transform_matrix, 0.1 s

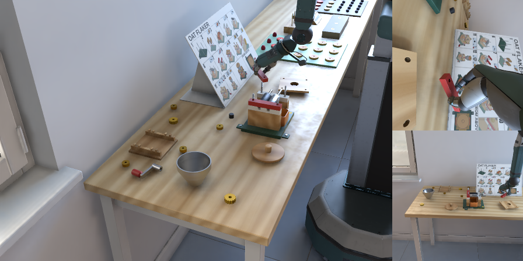R 101 -518 47, -42 -40 -82, 69 -72 0, 8, tips 16 31 124, 16 63 126, 7 45 63. Base. Camera 1688 -13 849, -75 -38 -54, -43 90 -5
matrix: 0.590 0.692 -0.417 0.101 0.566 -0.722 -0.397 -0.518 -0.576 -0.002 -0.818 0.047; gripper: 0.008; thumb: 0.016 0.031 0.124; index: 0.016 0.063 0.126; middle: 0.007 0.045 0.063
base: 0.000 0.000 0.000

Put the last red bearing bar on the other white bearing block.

matrix: 0.547 0.746 -0.380 0.150 0.615 -0.666 -0.423 -0.528 -0.568 -0.002 -0.823 0.074; gripper: 0.000; thumb: 0.017 0.042 0.121; index: 0.017 0.051 0.122; middle: 0.007 0.044 0.064
